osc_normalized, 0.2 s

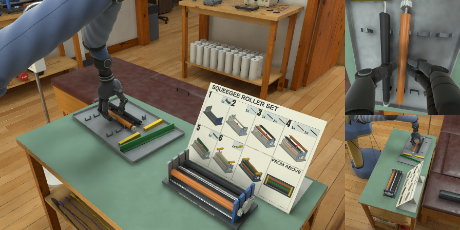R 638 -475 837, 8 -6 -99, -82 57 -10, 24, tips 0 -24 176, 15 23 178, -15 22 178. Base. Camera -484 -975 1548, 84 18 -51, 20 -98 -1

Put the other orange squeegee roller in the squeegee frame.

[0.000, 0.000, 0.000, 0.000, 0.000, 0.000, 0.79, 0.000, 0.023, 0.001, 0.000, -0.028, 0.000, 0.000, -0.024, 0.000, 0.000, 0.000, 0.000]
